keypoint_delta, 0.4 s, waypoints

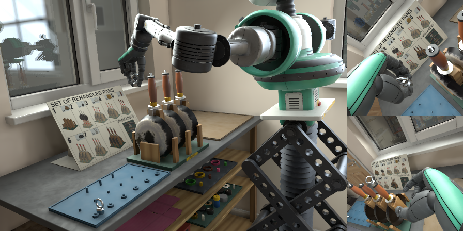R 186 107 1472, -50 47 -72, -82 0 57, 21, tips 14 22 125, 15 72 126, 6 43 74, -10 40 66, -22 39 59. L -141 156 1119, -1 100 0, 66 0 -75, 13, tips 15 -32 124, 24 -59 125, 6 -61 125, -10 -43 56, -22 -42 51. Base. Camera 490, -1 25 97, 100 6 0

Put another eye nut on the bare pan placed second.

R500500500t500500500i500500500m500500500r500500500l500501500 L555435589493501508508501488t502478492i498509496m499512495r500500500l500500500 B500500500
